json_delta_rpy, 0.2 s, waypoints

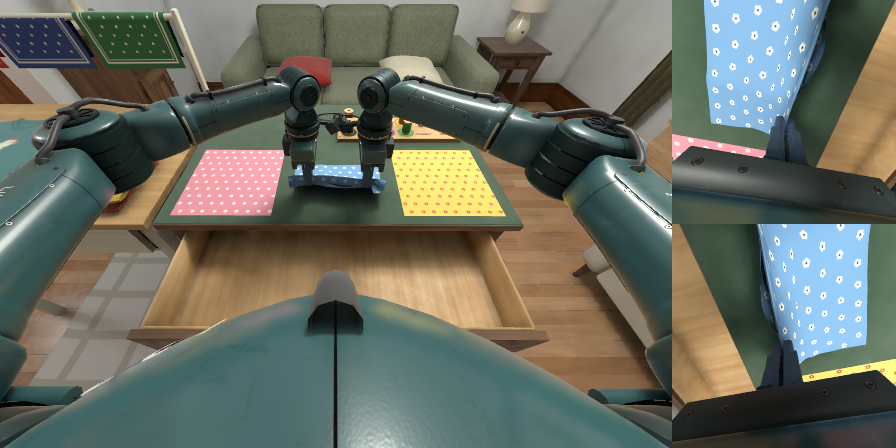R 549 -75 837, -1 1 -100, 100 -1 -1, 2. L 558 67 837, 0 0 -100, -100 1 0, 2. Base. Head 0 52. Camera 104 0 1237, 62 0 -79, 0 -100 0

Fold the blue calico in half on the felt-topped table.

{"right": {"position": {"x": 0.0, "y": 0.0, "z": 4.0}, "grip": 0.05}, "left": {"position": {"x": 0.0, "y": 0.0, "z": 5.0}, "grip": 0.04}, "base": {"forward": -0.1, "left": 0.0, "turn_left": 0.0}}
